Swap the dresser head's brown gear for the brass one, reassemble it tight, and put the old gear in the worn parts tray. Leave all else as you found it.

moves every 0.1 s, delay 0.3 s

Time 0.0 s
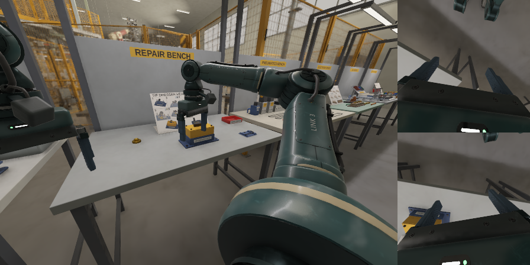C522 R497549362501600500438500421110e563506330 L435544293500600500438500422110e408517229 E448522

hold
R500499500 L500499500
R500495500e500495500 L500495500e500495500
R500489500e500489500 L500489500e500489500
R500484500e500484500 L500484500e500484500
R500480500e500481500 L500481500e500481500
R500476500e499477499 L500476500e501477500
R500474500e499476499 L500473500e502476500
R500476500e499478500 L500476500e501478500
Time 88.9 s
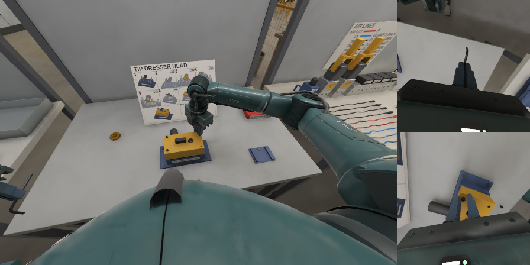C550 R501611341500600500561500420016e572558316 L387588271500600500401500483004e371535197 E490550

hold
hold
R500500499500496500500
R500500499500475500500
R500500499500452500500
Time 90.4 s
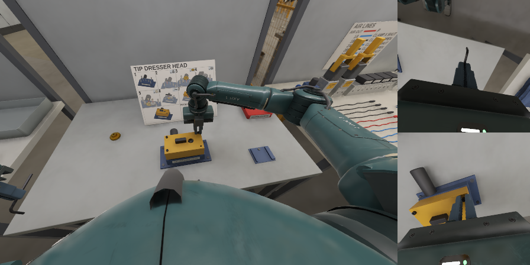C550 R500611341500600500598500521009e572555316 L387588271500600500401500483004e371535197 E490550

R501500498500438499500
R501500499500438499500
R501500499500437499500
R501500499500437500500
R501500499500437500500
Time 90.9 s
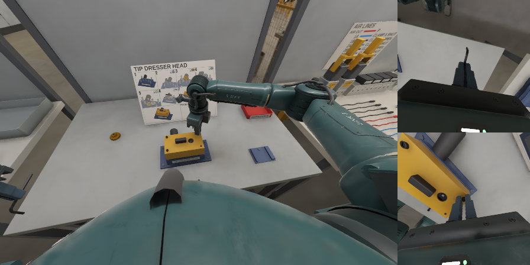C550 R500611341500600500524500597009e572551317 L387588271500600500401500483004e371535197 E490550

R501500499500437500500
R501500499501438499500
R501500499501438499500
R501500499500438500500
R501500499500438500500
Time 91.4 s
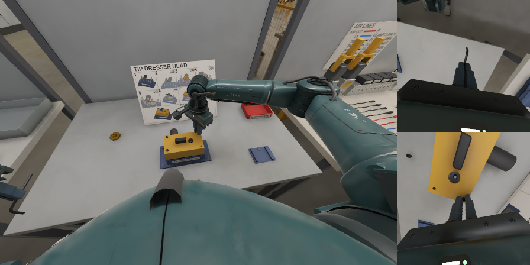C550 R500611340499600500430500571009e572549318 L387588271500600500401500483004e371535197 E490550

R501500500500438499500
R500500500500437499500
R500500499500438500500
R500500499501442500500
R500500499501463500500
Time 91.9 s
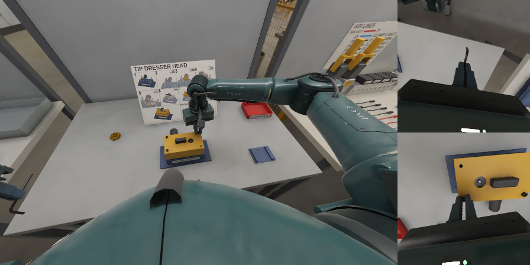C550 R501611340500600500410500457009e572546318 L387588271500600500401500483004e371535197 E490550

R500500499500486500500
hold
hold
R500500499500502500510
R500500499500508500507
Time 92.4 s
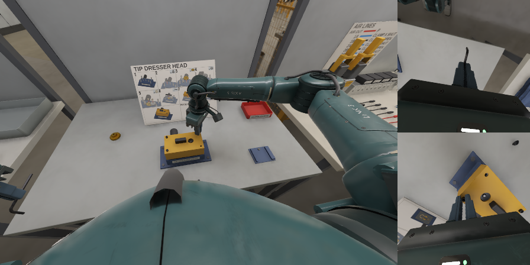C550 R501611341500600500456500410009e572545318 L387588271500600500401500483004e371535197 E490550

R500500500499528500500
R500500500499549500500e500500500
R500500500500559500500
R500500500500561500500
R500500500499562500500
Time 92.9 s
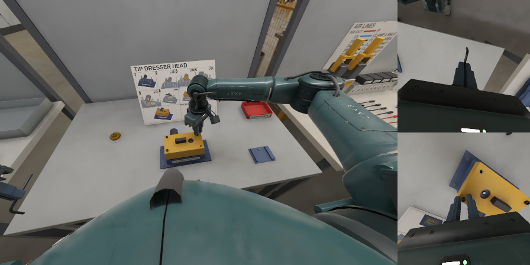C550 R501611340500600500433499425016e572545319 L387588271500600500401500483004e371535197 E490550

R500500501499562500500
R499500500500561500500
R500500500500561500500
R500500500500562500500
R500501500500561500500
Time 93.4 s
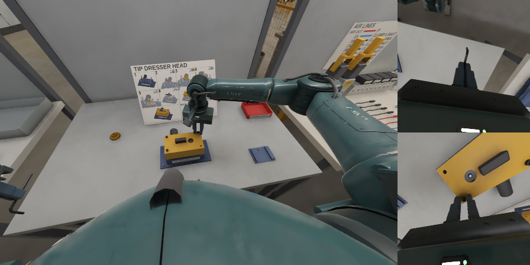C550 R501610340500600500404500527016e572547318 L387588271500600500401500483004e371535197 E490550

R500501500500561500500
R500500500500562501500
R500500500500562501500
R500500500499561500500
R500500500499561500500
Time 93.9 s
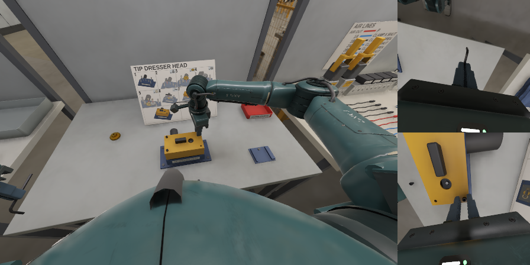C550 R500611340500600500470500596016e572549318 L387588271500600500401500483004e371535197 E490550

R500500500500561500500
R500500500500562500500e501503499
R500500500500562500500
R500500500500562500500
R500500500499561500500
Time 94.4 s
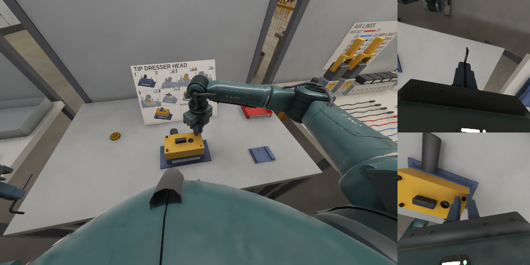C550 R501611340500600500573500568016e572553317 L387588271500600500401500483004e371535197 E490550

R500500500499561500500
R500501500500562500500
R500501500500562500500
R500500500499561500500
R500500500499561500500
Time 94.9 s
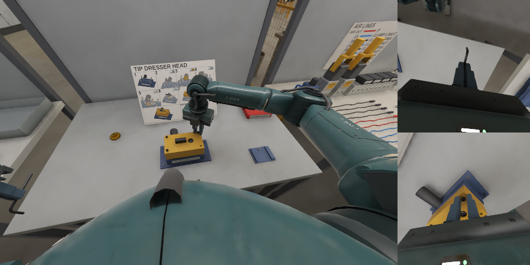C550 R500611340500600500589500454016e572556316 L387588271500600500401500483004e371535197 E490550

R500500500500557500484
R500500500500537500500
hold
hold
R501500499500496500500
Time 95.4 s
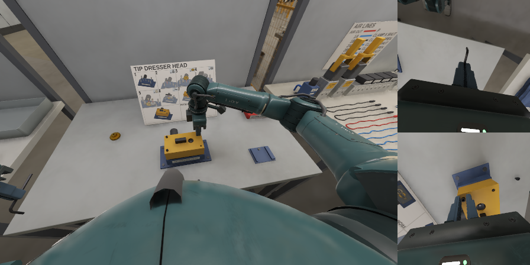C550 R500611341500600500504500400010e571560315 L387588271500600500401500483004e371535197 E490550

R501500499500475500500
R500500499500452500500
R500500499500440499500
R500500499501437500500
R500500499501437500500
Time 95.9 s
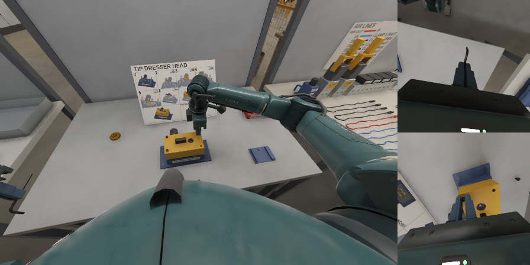C550 R500611340500600500521500402009e571560315 L387588271500600500401500483004e371535197 E490550

R501500499500437500500
R501500499500437499500
R501500499500438499500
R500500499500438500500
R500500499500437500500
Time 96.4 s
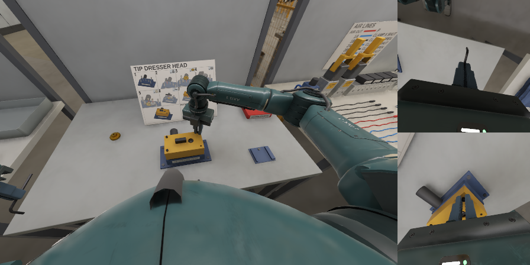C550 R500611341499600500594500466009e572556316 L387588271500600500401500483004e371535197 E490550

R501500499500437500500
R501500499500437500500
R501500499501437500500
R501500499501437500500
R501500499500437499500
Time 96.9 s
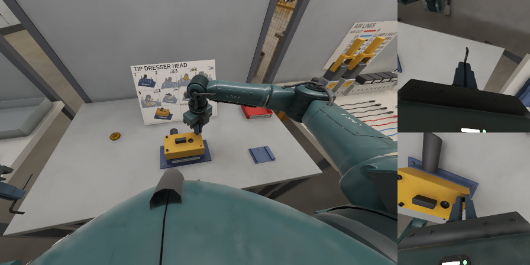C550 R500611341500600500564501577009e572552317 L387588271500600500401500483004e371535197 E490550

R501500499500437499500
R501500499500437500500
R501500499500437500500
R501500499501437500500
R500500499501437500500
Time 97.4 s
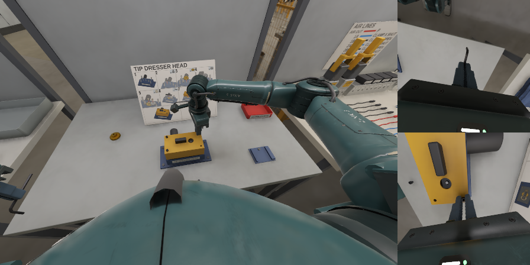C550 R500611341500600500468500595008e572549318 L387588271500600500401500483004e371535197 E490550

R500500499500438499500
R500500499500438499500
R500500499500438500500
R500500499500437500500
R500500499501438500500
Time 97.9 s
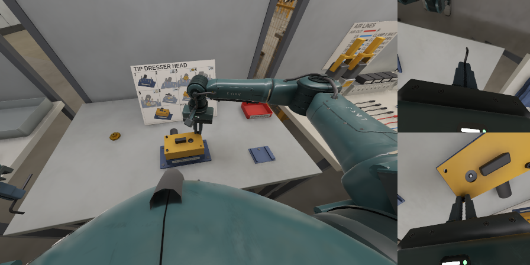C550 R500610341500600500401500512008e572547318 L386588271500600500401500483004e371535197 E490550

R500500499501442500500
R500500499500463500500
R500500499500486499500
hold
hold
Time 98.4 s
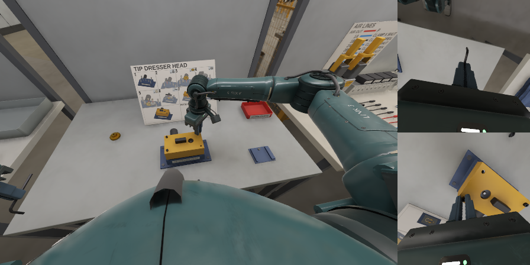C550 R500610341499600500451500413008e572545318 L387588271500600500401500483004e371535197 E490550

R500500499500502500510
R500500499500508500508
R500500499499528500500
R500500500499548500500e500499500
R500500500500559500500
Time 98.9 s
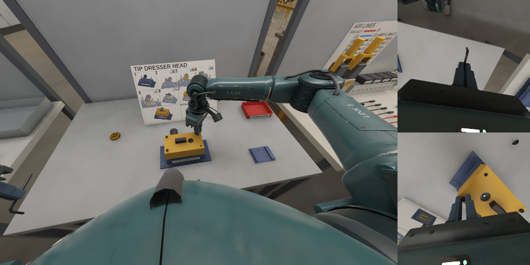C550 R500610340500600500454500411015e572545319 L387588271500600500401500483004e371535197 E490550

R500500501500561500500
R500500500500562500500
R500500500500561500500
R500500500500561501500
R500500500500561501500
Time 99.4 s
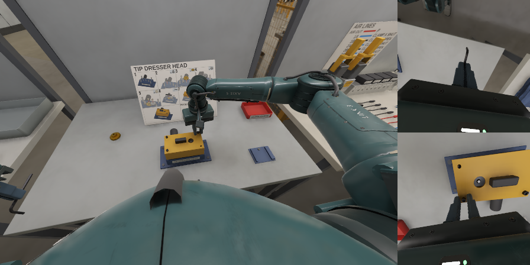C550 R500611340500600500404500471016e572545319 L387588271500600500401500483004e371535197 E490550

R501500500499562500500
R500500500499562500500
R500500500500562500500
R500500500500561500500
R500500500500561500500
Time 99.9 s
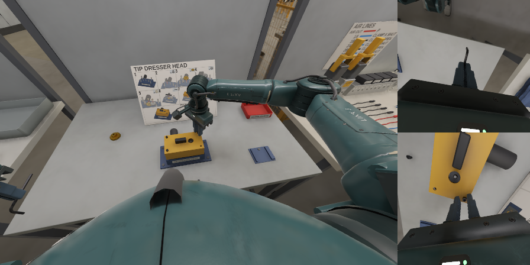C550 R501611340500600499441500580016e572548318 L387588271500600500401500483004e371535197 E490550

R500500500500562500500
R499500500500561500500
R500500500500561500500
R500500500499561500500
R500500500500561501500
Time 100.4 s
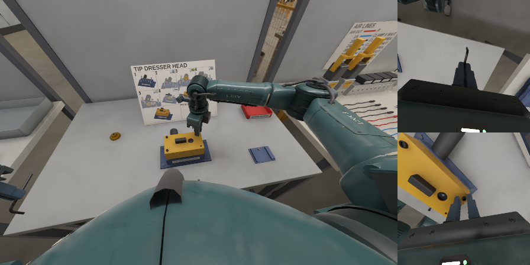C550 R501610340500600500546500589016e572551318 L387588271500600500401500483004e371535197 E490550

R500500500500561500500
R501500500500562500500e501503499
R500501500499562500500
R500500501500561500500
R500500500500561500500
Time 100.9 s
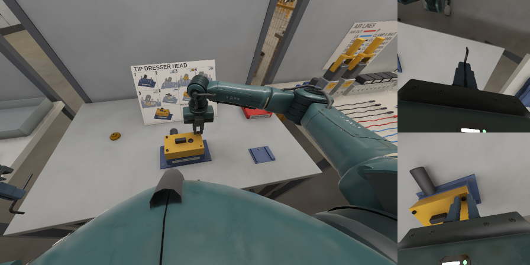C550 R501610340500600500600500498016e572554317 L387588271500600500401500483004e371535197 E490550

R500500500500562500500
R500500500499562500500
R500500500499557500484
R500500500500536500500
R500500500500514500500
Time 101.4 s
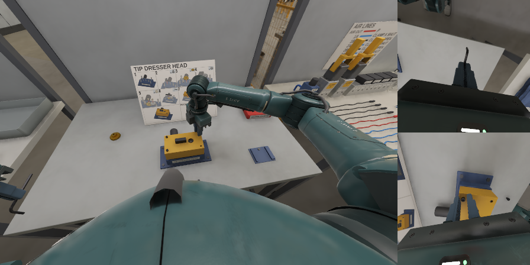C550 R500611340500600500542500409016e572558316 L387588271500600500401500483004e371535197 E490550

hold
R500500499500496500500
R500500499500475500500
R500500499500452500500
R500500499500440500500
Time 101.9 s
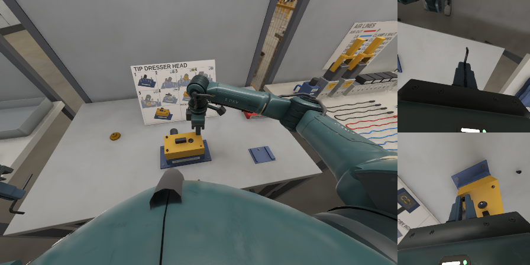C550 R501611341500600500500500400009e571560315 L387588271500600500401500483004e371535197 E490550

R500500499500437500500
R500500499500437500500
R500500499500437500500
R500500499501437500500
R500500499501437500500
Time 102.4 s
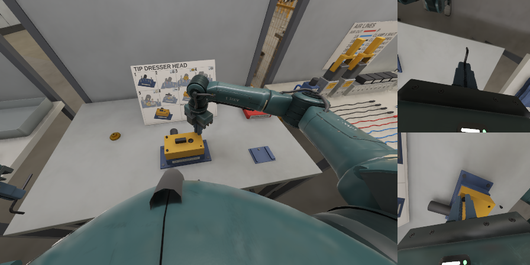C550 R500611341500600500578500437009e571557316 L387588271500600500401500483004e371535197 E490550

R500500498500437500500
R501500498500437500500
R501500498500438500500
R501500499500437499500
R501500499500437499500
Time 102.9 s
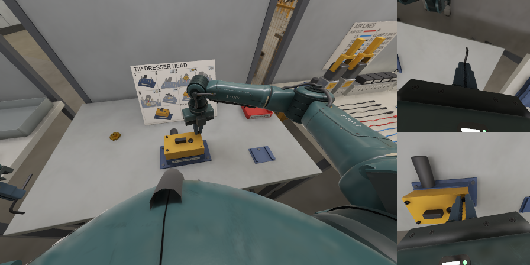C550 R500610341500600500590500543009e572553317 L387588271500600500401500483004e371535197 E490550

R501500499500437499500
R501500499500437500500
R501500499500437500500
R501500499501438500500
R501500499501438500500
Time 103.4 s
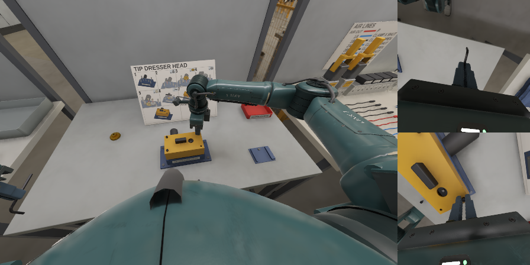C550 R500610341500600500500500600009e572550318 L387588271500600500401500483004e371535197 E490550

R501500499501437499500
R501500499500437499500
R501499499500437499500
R501499499500438500500
R500498499500438500500
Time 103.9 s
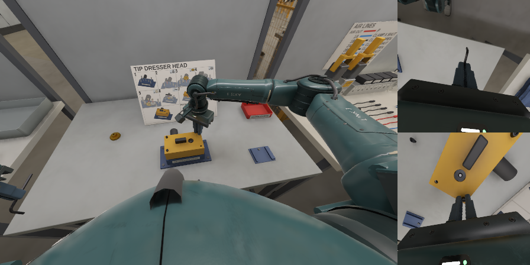C550 R500610341500600500415499553009e572548318 L387588271500600500401500483004e371535197 E490550

R500498499500438499500
R500497499501437499500
R500497500501441500500
R500499500500463500500
R500500500500486500500
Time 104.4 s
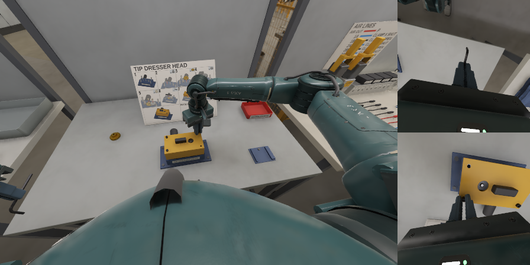C550 R501610340500600500422500438009e572545318 L387588271500600500401500483004e371535197 E490550

R500500500
hold
R500499500
R500495500
R500491500500504500500
R500489500500522500500
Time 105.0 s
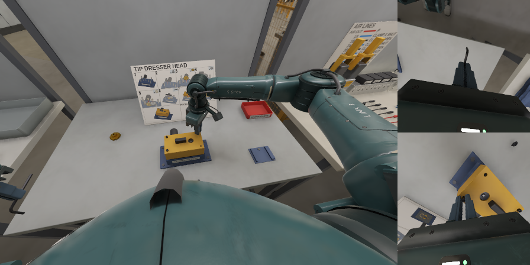C550 R500609340500600500457500410009e572544319 L387588271500600500401500483004e371535197 E490550

R501490496499541500500
R505493479499550500500e511495498
R510497460500551500500e518498496
R513499449500552500500
R513500447499552500500
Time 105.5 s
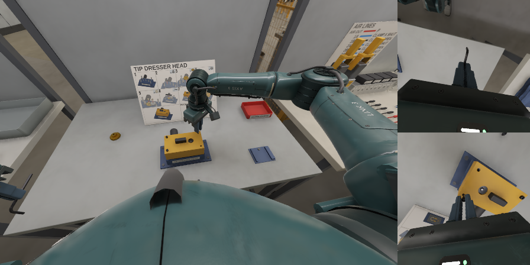C550 R500606340500600500439500421009e572543319 L387588271500600500401500483004e371535197 E490550

R513500448499551500500
R513500449499551500500
R512504452499553500500
R510510458499554500500
R507522471499554500500
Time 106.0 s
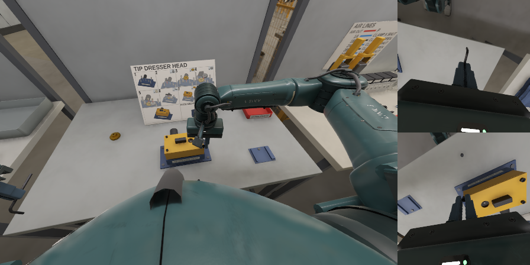C550 R507604316500600501401500511009e581543316 L387588271500600500401500483004e371535197 E490550

R503534486499554501500
R501542496499554501500
R500544500500554500500
R500541500500554500500
R499535500500553500500e501526488
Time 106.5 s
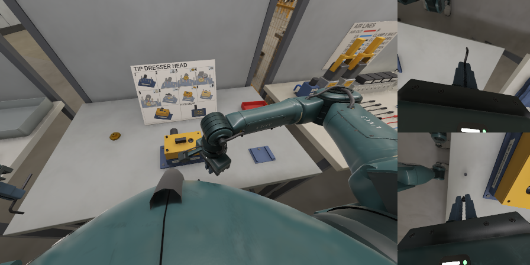C550 R511613298500600500453500588009e585553313 L387588271500600500401500483004e371535197 E490550

R500524501500539500500
R500514501
R500506500501504500500
hold
hold
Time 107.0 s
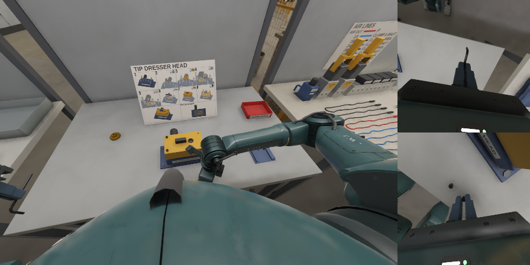C550 R511632297500600499539501592009e585568307 L386588271500600500401500483004e371535197 E490550

R500501500
R500499500500499500511
hold
hold
hold
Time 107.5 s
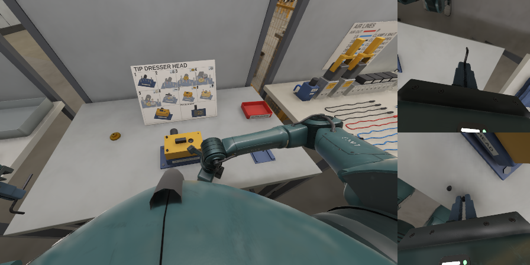C550 R511633297500600500543500590009e585569307 L387588271500600500401500483004e371535197 E490550

R500497500
R500483500
R500468500500501500500
R500460500500503500503
R500459499499506500500
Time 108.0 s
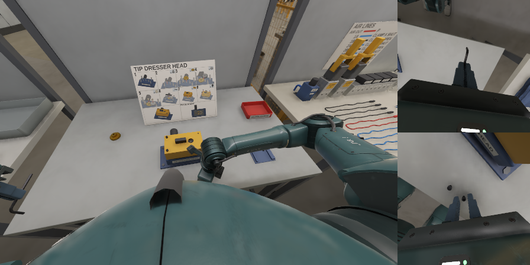C550 R511633297500600500542500591020e585569307 L387588271500600500401500483004e371535197 E490550

R500459500499507500500
R498462502500507500500
R489471510500507500500
R478481518500507500500
R467490527500507499500
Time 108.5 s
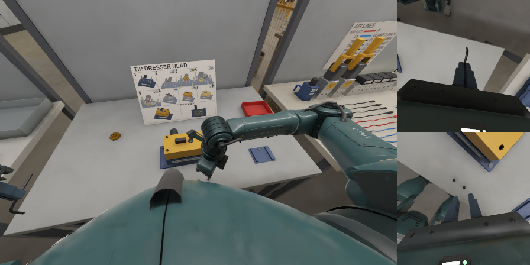C550 R511611298500600500550500587023e585561310 L387588271500600500401500483004e371535197 E490550

R461496533500507499500
R458500535500507500500
R458500535500507501500
R458500535500507501500
R458501536500507501500
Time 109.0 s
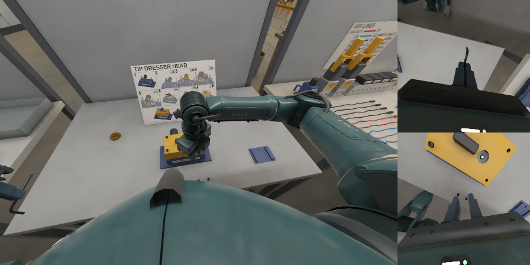C550 R496604310501600500561500579023e572557316 L387588271500600500401500483004e371535197 E490550

R458501536501507500500
R459501534501507500500
R469507525501507501500
R482512516501507501500
R493510508
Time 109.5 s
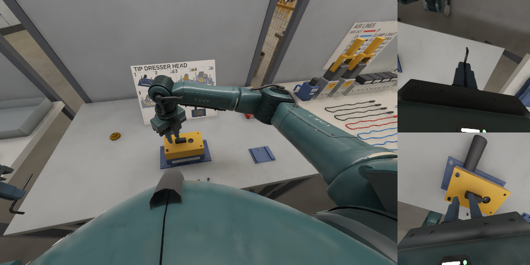C550 R476604326501600499570500572023e550555318 L387588271500600500401500483004e371535197 E490550

R498504503501502500500
hold
hold
R500506501500500500494
R500512502
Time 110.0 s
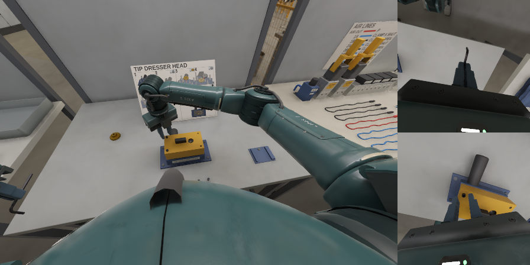C550 R467607334500600500576500565023e540554316 L387588271500600500401500483004e371535197 E490550

R500510501
R500503500500500501483
R500500500
R500500500500500500500
hold
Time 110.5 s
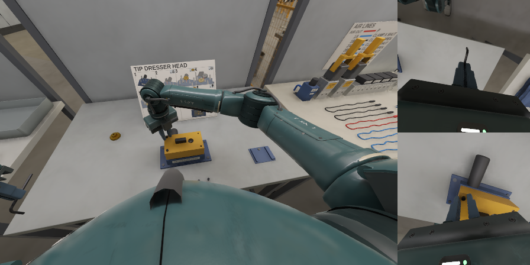C550 R467611334500600500576500565017e540556316 L387588271500600500401500483004e371535197 E490550

R500500500500496500500
R500500500500478500500
R500500500500457500500
R500500500501447500500
R500500500501445500500
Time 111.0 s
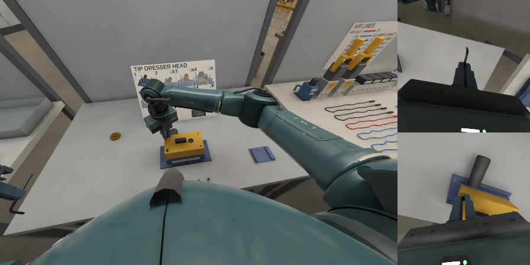C550 R467611334500600500575500566008e540556316 L387588271500600500401500483004e371535197 E490550

R500500500500445500500
R500500499500445500500
R500500499500445500500
R500500499500444500500
R500500499500445500500
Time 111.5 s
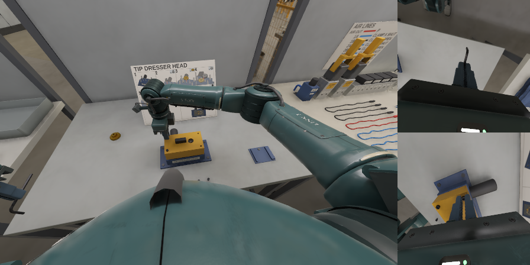C550 R467610335500600500486500599008e540552317 L387588271500600500401500483004e371535197 E490550

R500500499501445500500
R500500498501445500500
R500500498500444499500
R500500498500445499500
R500500498500445499500
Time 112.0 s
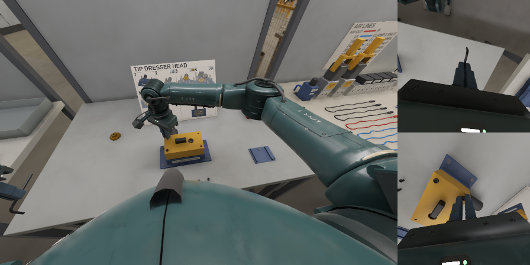C550 R467610335499600500409499541008e540550318 L387588271500600500401500483004e371535197 E490550

R501500498500445500500
R501500498500444500500
R501500498500444499500
R501500498500448499500
R501500498500467499500
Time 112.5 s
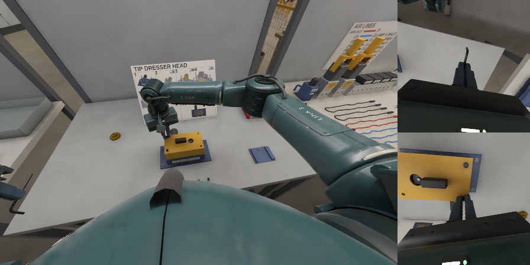C550 R467610335499600500416500446008e540547318 L387588271500600500401500483004e371535197 E490550

R501500499500487499500
hold
hold
R501500499500503499510
R501500499500508500508
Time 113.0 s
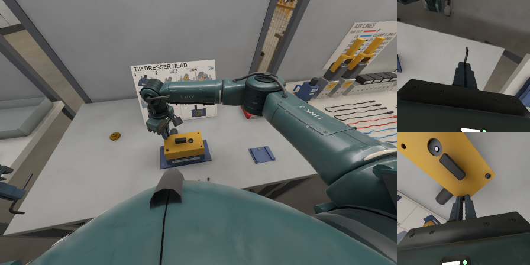C550 R467610335499600500462500408008e540546318 L387588271500600500401500483004e371535197 E490550

R501500499500528500500
R501500500499549500500e501507499
R500500500499559500500
R500500500499561500500
R500500500500561500500
